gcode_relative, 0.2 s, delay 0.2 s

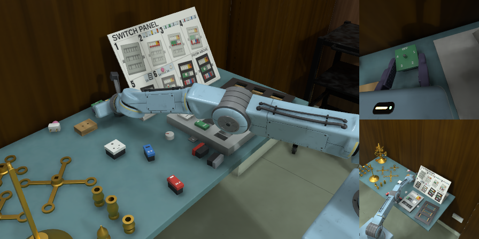R 927 190 846, 89 -9 -45, -10 -100 0, 45. Camera 52 750 1475, 57 -60 -57, -73 -69 0

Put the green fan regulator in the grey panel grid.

G91 G1 X-17.3 Y-1.1 Z9.2 A0.0 B0.0 C-2.5 S32.3
